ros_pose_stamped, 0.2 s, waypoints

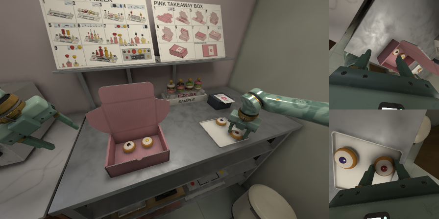R 450 -495 24, 6 -13 -99, -88 -47 0, 55. L 516 203 180, 18 -32 -93, 44 -82 37, 70. Base. Head -18 35. Camera 196 -27 443, 78 -25 -57, -31 -95 0
right_pose: {position: {x: 0.4497, y: -0.4949, z: 0.0238}, orientation: {x: 0.854, y: -0.515, z: 0.061, w: 0.037}}
right_gripper: {position: 0.0551}
left_pose: {position: {x: 0.5158, y: 0.2031, z: 0.1805}, orientation: {x: 0.952, y: 0.243, z: 0.050, w: 0.181}}
left_gripper: {position: 0.0704}
base: {forward: 0.0000, left: 0.0000, turn_left: 0.000}
head: {pan: -0.315, tilt: 0.612}

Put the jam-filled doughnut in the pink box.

right_pose: {position: {x: 0.4504, y: -0.4952, z: 0.0200}, orientation: {x: 0.854, y: -0.516, z: 0.063, w: 0.032}}
right_gripper: {position: 0.0534}
left_pose: {position: {x: 0.5164, y: 0.2025, z: 0.1805}, orientation: {x: 0.952, y: 0.243, z: 0.050, w: 0.181}}
base: {forward: 0.0000, left: 0.0001, turn_left: 0.000}
